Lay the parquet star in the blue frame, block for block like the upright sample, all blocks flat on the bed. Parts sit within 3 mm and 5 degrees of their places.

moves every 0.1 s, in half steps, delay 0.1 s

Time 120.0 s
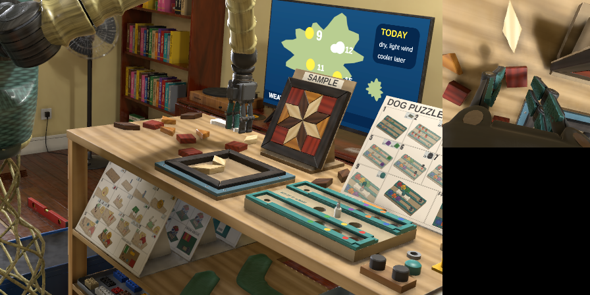C516 R520627753500600500562500422053e497492663

R551506588
R540516564
R521524533
R508522510502500498500
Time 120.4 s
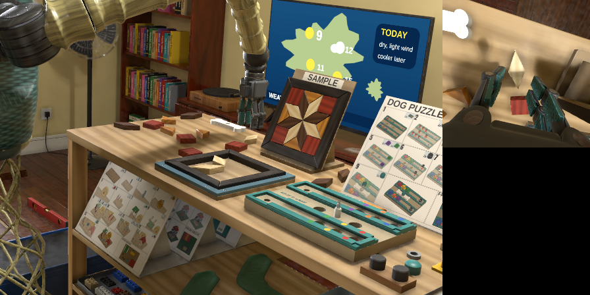C516 R530628771499600499561500421053e497503677

hold
hold
hold
hold
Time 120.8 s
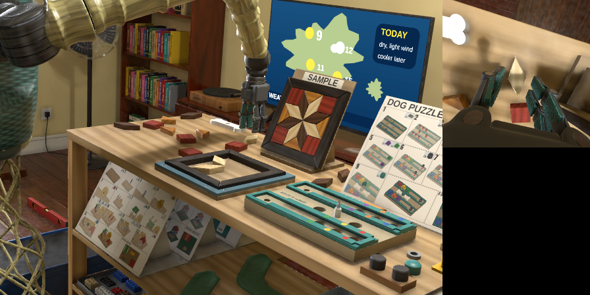C516 R531631773500600500561500421053e497506679

R502508500
R502518498500502500500
R502528498
R502532500502502500500
